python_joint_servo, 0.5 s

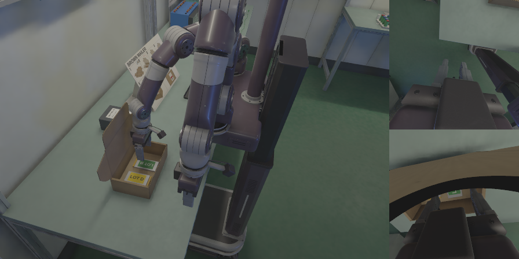R joints -54 51 34 65 0 30 51, 328 180 875, 1 0 -100, 6 -100 0, 75. L joints 91 -1 29 125 0 26 -92, 54 454 1066, 0 2 -100, -1 -100 -2, 30. Torso joints 809. Base. Camera -23 838 1679, 15 -72 -68, -96 -27 6
right.servo_j([-0.942, 0.885, 0.591, 1.128, -0.003, 0.530, 0.888])
right.gripper.move(0.075)
left.servo_j([1.595, -0.009, 0.499, 2.174, 0.001, 0.458, -1.604])
left.gripper.move(0.030)
torso.move(0.809)
base.move(0.000, 0.000, 0.000)

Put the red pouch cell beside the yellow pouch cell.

right.servo_j([-0.768, 0.516, 0.789, 1.523, 0.001, 0.310, 0.717])
left.servo_j([1.595, -0.009, 0.499, 2.174, 0.002, 0.457, -1.606])
